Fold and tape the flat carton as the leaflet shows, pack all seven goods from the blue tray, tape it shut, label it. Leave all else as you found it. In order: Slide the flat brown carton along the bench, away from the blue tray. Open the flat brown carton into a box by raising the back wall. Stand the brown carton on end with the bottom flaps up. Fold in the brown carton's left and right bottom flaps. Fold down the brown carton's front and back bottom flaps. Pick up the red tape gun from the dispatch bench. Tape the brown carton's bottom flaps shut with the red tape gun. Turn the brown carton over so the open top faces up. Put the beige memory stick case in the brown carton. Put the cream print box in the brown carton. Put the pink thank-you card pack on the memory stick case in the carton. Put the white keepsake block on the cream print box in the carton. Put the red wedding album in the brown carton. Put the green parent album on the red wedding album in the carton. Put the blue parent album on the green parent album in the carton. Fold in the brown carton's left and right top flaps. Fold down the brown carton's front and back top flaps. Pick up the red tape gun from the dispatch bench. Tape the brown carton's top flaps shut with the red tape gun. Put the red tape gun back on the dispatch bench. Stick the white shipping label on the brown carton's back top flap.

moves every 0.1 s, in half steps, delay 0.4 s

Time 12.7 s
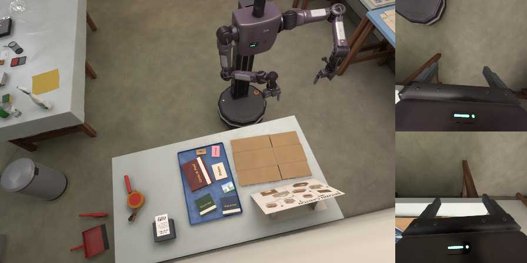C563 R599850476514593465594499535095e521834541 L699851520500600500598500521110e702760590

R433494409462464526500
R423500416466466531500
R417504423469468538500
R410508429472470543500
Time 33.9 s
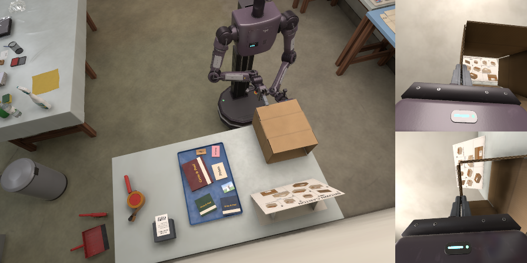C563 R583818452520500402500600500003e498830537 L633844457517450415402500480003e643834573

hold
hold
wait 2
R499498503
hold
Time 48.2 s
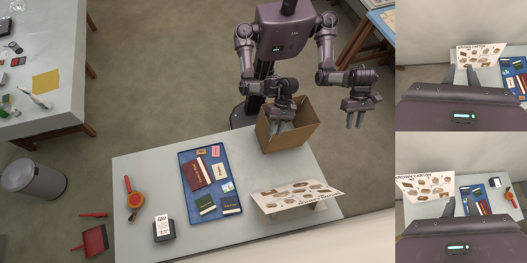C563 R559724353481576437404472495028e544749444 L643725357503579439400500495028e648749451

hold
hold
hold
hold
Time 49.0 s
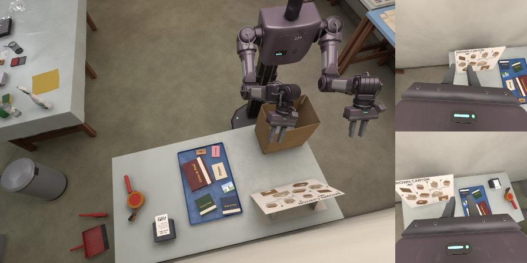C563 R559724347480576438404472497028e545749436 L643724349502579439400500497028e650749441

L495424487467492496500
L492412488461494496500
L483402489456496496500
L473396490453498497500
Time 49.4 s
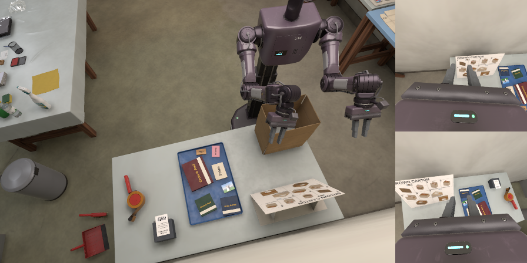C563 R559724346480576438404472497028e545749436 L643718346506572431400501493028e652748440

L463396496451504498500e552460493
L449404505453510497500e558456495
L437418513455516498500e559458501
L428438518460524499500e566454507
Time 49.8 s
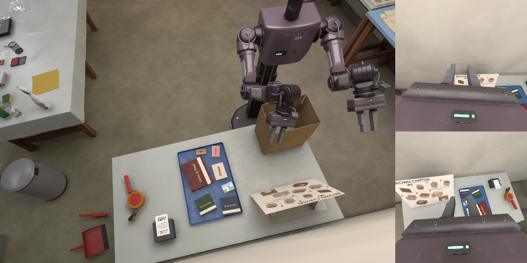C563 R559724346480576438404472497028e545749436 L640698343511548413401501488028e659744438

L425464521470530498500e568454508
L426490523477536495500e569450517
L433516525487538492500e573448522
L448544528499538490500e573446528
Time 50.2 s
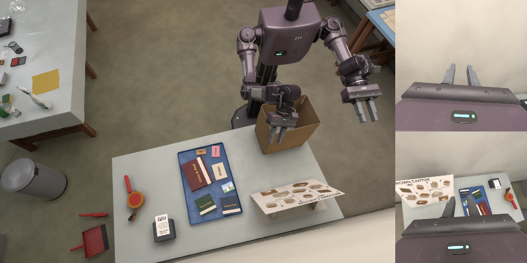C563 R559724346480576438404472497028e545748436 L628678343504514401400500496028e671735437

L465570529509536489500e570446537
L487598530520532489500e567452543
R499498504 L511620532532528493500e565456548
L536634536541524497500e562460553
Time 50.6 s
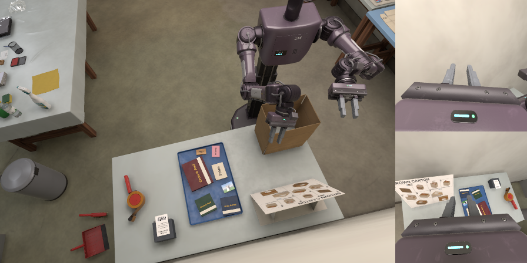C563 R559724346480576438404472497028e545749435 L612679348478501403403505522028e687724441

L557642544549516500500e561466560
L571644554556510504500e552472558
L580640566560504509500e545480558
L580632578563500512500e542484560
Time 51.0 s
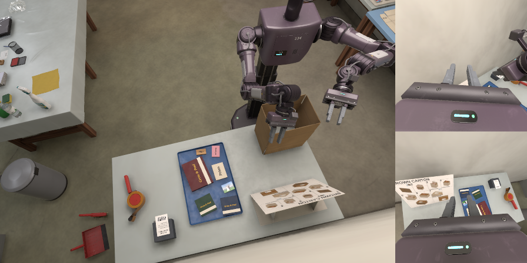C563 R559724346480576438404472497028e545749435 L611702354457519412411504545028e703713450

L577622588565496516500e536492557
L570608594561492519500e532498557
L559594598560490520500e526500552
L546578598557490519500e522504545
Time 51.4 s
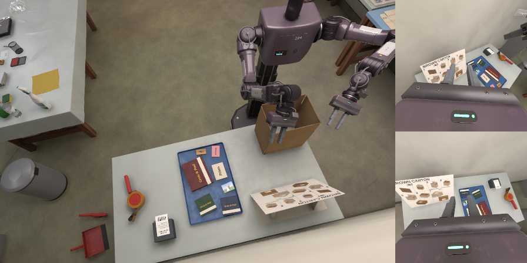C563 R559724346480576438404472497028e545749436 L628734366450551430414479547028e716707465

L534564594553490520500e517510538
L523550587547490520500e514510535
L514538580542492517500e510506528
L509528569535494516500e505506521
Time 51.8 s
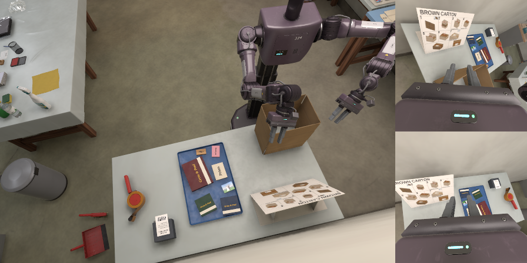C563 R559724346480576438404472497028e545749436 L643757387444570456417449524028e724707480

L504520556528496514500e506506517
L502512542520496510500e501504510
L499508528515498506500
L497502516
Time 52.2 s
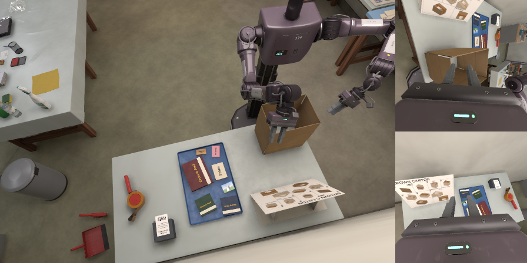C563 R559724346480576438404472497028e545749436 L649768406435573477426433497028e728709490

L498500507
L497498503500500500500
hold
hold
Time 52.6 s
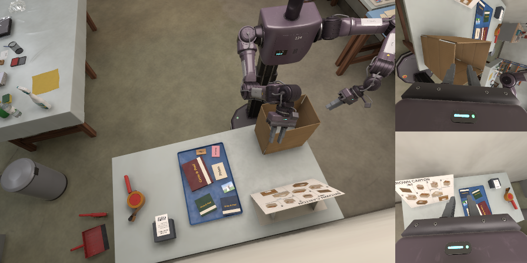C563 R559724346480576438404472497028e545749436 L650771413431571485431429485028e729711494

L499498503
hold
L496498501
L496498499
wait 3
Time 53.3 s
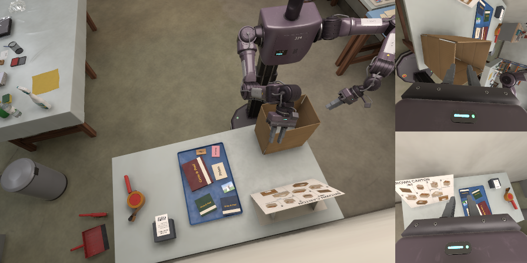C563 R559724346480576438404472497028e545749436 L650771414431571485431429485028e729711494

hold
R498494501498500501500
R499488496494498500500
R501482489488498502500
R503474484484496501500
R506464479480494503500
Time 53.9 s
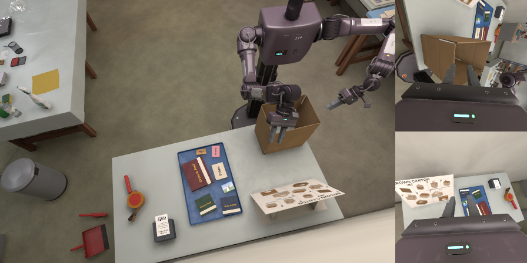C563 R559724346480576438404472497028e545749436 L649771413431571485431429485028e729711494

R509456476475492502500
R515450476473488501500
R521444476471484501500
R530442475467482503500e475476494
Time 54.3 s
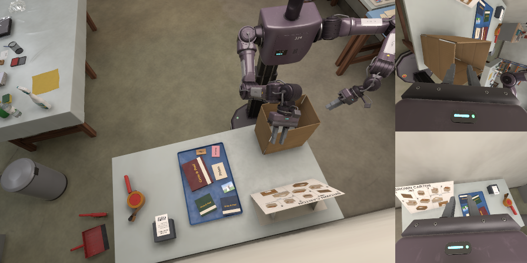C563 R560720342480569430404471498028e543748435 L649771413431571485431429485028e729711494

R535440480466478501500e468472494
R544444485470474500500e471472495
R552446491472470499500e469472496
R557456500475464500500e461472498
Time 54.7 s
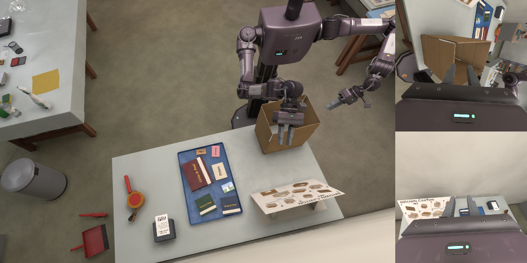C563 R565708336487552416405468495028e540745434 L649771413431571485431429485028e729711494

R562466508480460498500e458470500
R563480519487458498500e458470502
R563494531493456498500e459470503
R563510542502454499500e463468504
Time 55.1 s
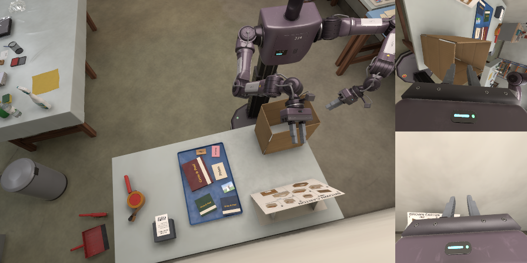C563 R576696332506531405408465483028e533740433 L649771413431571485431429485028e729711494

R563528555513452500500e468464505
R563546567523452499500e468460507
R564566584534456499500e468458507
R566582600546462503500e478452503
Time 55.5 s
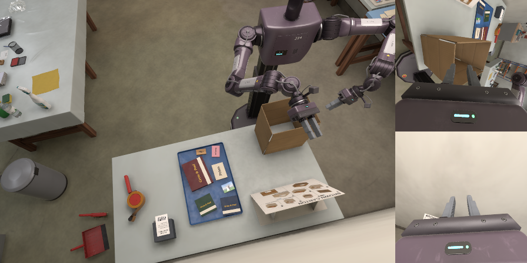C563 R591694337536524410417464457028e524733434 L649771413431571485431429485028e729711494

R566594606553470507500e494444500 Le497496492
R562596601554482511500e506442498 Le497490492
R549598589551492514500e514444497
R534596581546500518500e518444498
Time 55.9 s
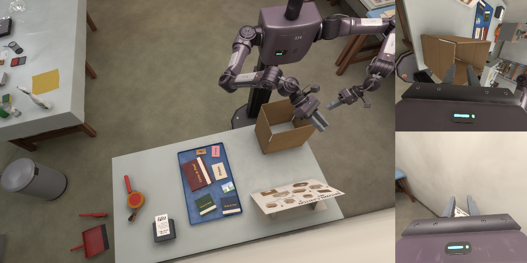C563 R606706352563540433437476426028e516725435 L649771413431571485431429485028e729711494

R514594571541508522500e521448499
R497592565540514524500e525454498
R478588558538518525500e523454500
R464580550534522526500e520456504
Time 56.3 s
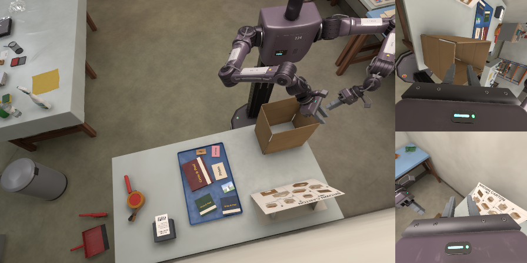C563 R618728373564566462446503416028e516713435 L649771413431571485431429485028e729710494

R451574542532526527500e521458506
R443564536528530526500e518456509
R439554531524530526500e516460509
R438546528521530525500e517468507
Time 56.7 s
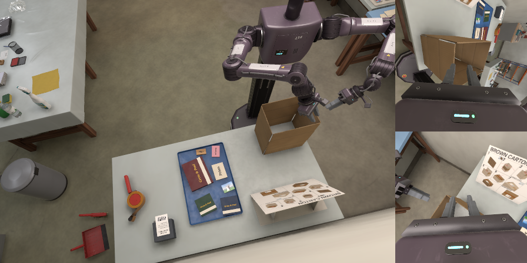C563 R617748386546586478435516426028e519702436 L649771413431571485431429485028e729710494

R436538524518530521500e515472507
R437530519515530520500e513472508
R441524518513528519500e513476506
R448518516510524516500e513480506
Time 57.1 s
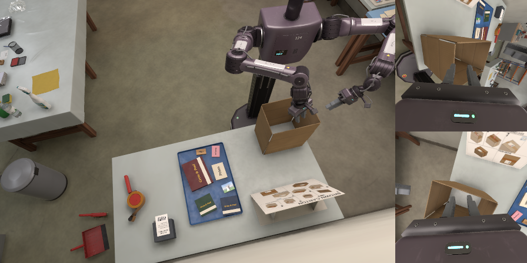C563 R605762393524596489417515446028e522693438 L649771413431571485431429485028e729710494

R456514513507520514500e512484504
R463508510506516511500e511488502
R473504507504512507500e509492501
R483502506502506506500e508498499
